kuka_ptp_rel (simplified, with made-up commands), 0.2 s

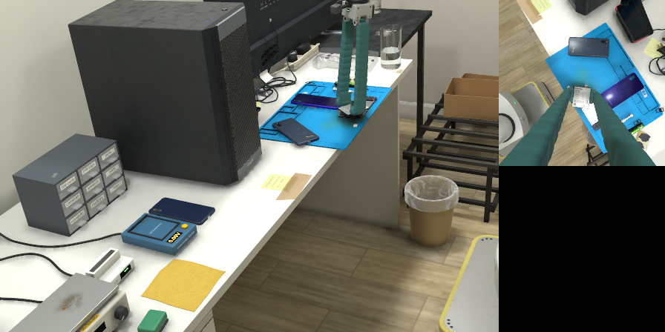R joints 10 7 112 7 59 -66, 684 -64 55, 7 10 -99, 79 -61 0, 57. Torso joints 97. Camera -44 1710 922, 47 -74 -48, -87 -48 -11

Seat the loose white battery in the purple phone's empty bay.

PTP_REL {A1 2.32, A2 1.18, A3 -1.53, A4 0.06, A5 1.81, A6 -13.13}
GRIP(49.8)
